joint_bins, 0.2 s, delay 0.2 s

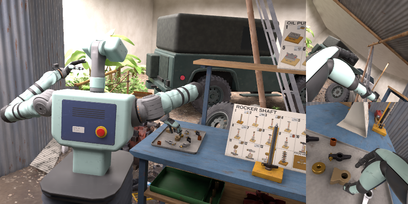R joints 95 63 -105 108 -148 121 -30, 477 -333 56, 34 -18 -92, -46 -89 0, 29, tips 13 10 104, 13 68 105, 5 36 62. L joints 24 65 12 119 108 -19 63, 483 255 430, 22 -96 15, -89 -26 -37, 81, tips 13 10 103, 18 -89 104, 3 -89 105. Torso joints 239. Base. Camera -983 -384 633, 96 13 -26, 15 -99 5

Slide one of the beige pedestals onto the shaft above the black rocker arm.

121 125 128 122 126 122 131 65 128 129 128 128 126 128 128 128 128 128 128 128 128 128 128 128 255 128 128 128 128 128 128 128 128 128 128 128 128 128
